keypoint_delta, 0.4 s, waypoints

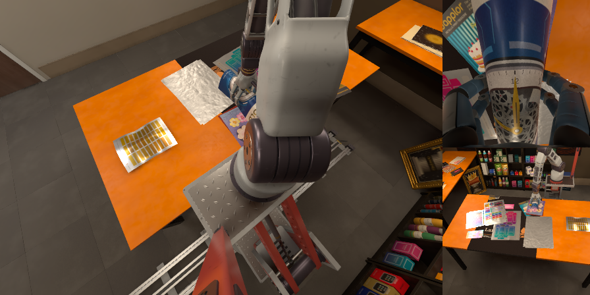R 108 570 516, 0 100 0, -82 0 -58, 71, tips 19 -45 146, 18 42 147, -18 42 147, -18 -42 147. Base. Camera 725, 0 92 40, 100 0 0

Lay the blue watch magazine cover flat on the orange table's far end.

R501500501495501496503500501t500501500i500499500m500499500r500502500 B500405500
